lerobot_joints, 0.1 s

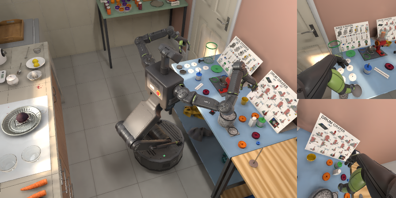R joints 123 72 -82 100 -112 115 -128, 414 -468 312, -5 -8 -99, 76 -66 2, 62, tips 15 8 124, 24 85 125, 6 85 125, -10 40 66, -21 39 59. L joints 93 73 -66 111 105 -69 39, 442 228 240, -10 -48 -87, -98 22 -1, 61, tips 15 -9 125, 24 -85 126, 6 -85 125, -10 -40 66, -21 -39 59. Torso joints 263. Base. Camera -938 -1112 1569, 41 56 -72, 81 -59 0
{"right_j1.pos": 123.1, "right_j2.pos": 72.1, "right_j3.pos": -81.7, "right_j4.pos": 100.5, "right_j5.pos": -112.3, "right_j6.pos": 114.5, "right_j7.pos": -127.5, "right_grip.pos": 64, "right_thumb_x.pos": 14.9, "right_thumb_y.pos": 8.3, "right_thumb_z.pos": 124.3, "right_index_x.pos": 23.9, "right_index_y.pos": 85.1, "right_index_z.pos": 125.1, "right_middle_x.pos": 6.4, "right_middle_y.pos": 85.4, "right_middle_z.pos": 125.3, "right_ring_x.pos": -9.9, "right_ring_y.pos": 40.2, "right_ring_z.pos": 66.0, "right_little_x.pos": -21.0, "right_little_y.pos": 39.2, "right_little_z.pos": 59.4, "left_j1.pos": 93.3, "left_j2.pos": 72.8, "left_j3.pos": -66.0, "left_j4.pos": 111.4, "left_j5.pos": 104.6, "left_j6.pos": -68.6, "left_j7.pos": 38.9, "left_grip.pos": 63, "left_thumb_x.pos": 15.3, "left_thumb_y.pos": -9.0, "left_thumb_z.pos": 124.5, "left_index_x.pos": 24.3, "left_index_y.pos": -84.8, "left_index_z.pos": 125.6, "left_middle_x.pos": 6.3, "left_middle_y.pos": -84.6, "left_middle_z.pos": 125.1, "left_ring_x.pos": -9.7, "left_ring_y.pos": -40.5, "left_ring_z.pos": 66.0, "left_little_x.pos": -20.9, "left_little_y.pos": -39.5, "left_little_z.pos": 59.3, "t1.pos": 263.3, "forward.pos": 0.0, "left.pos": 0.0, "turn_left.pos": 0.0}

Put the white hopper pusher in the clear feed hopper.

{"right_j1.pos": 123.1, "right_j2.pos": 72.0, "right_j3.pos": -81.7, "right_j4.pos": 100.5, "right_j5.pos": -112.3, "right_j6.pos": 114.6, "right_j7.pos": -127.5, "right_grip.pos": 65, "right_thumb_x.pos": 14.9, "right_thumb_y.pos": 8.3, "right_thumb_z.pos": 124.3, "right_index_x.pos": 23.9, "right_index_y.pos": 85.3, "right_index_z.pos": 125.1, "right_middle_x.pos": 6.3, "right_middle_y.pos": 85.6, "right_middle_z.pos": 125.3, "right_ring_x.pos": -10.0, "right_ring_y.pos": 40.3, "right_ring_z.pos": 65.6, "right_little_x.pos": -21.5, "right_little_y.pos": 39.5, "right_little_z.pos": 58.5, "left_j1.pos": 93.3, "left_j2.pos": 72.8, "left_j3.pos": -66.0, "left_j4.pos": 111.4, "left_j5.pos": 104.6, "left_j6.pos": -68.6, "left_j7.pos": 38.9, "left_grip.pos": 64, "left_thumb_x.pos": 15.3, "left_thumb_y.pos": -9.1, "left_thumb_z.pos": 124.6, "left_index_x.pos": 24.3, "left_index_y.pos": -84.9, "left_index_z.pos": 125.6, "left_middle_x.pos": 6.3, "left_middle_y.pos": -84.7, "left_middle_z.pos": 125.0, "left_ring_x.pos": -9.7, "left_ring_y.pos": -40.5, "left_ring_z.pos": 65.6, "left_little_x.pos": -20.7, "left_little_y.pos": -39.5, "left_little_z.pos": 59.3, "t1.pos": 263.3, "forward.pos": 0.0, "left.pos": 0.0, "turn_left.pos": -5.0}
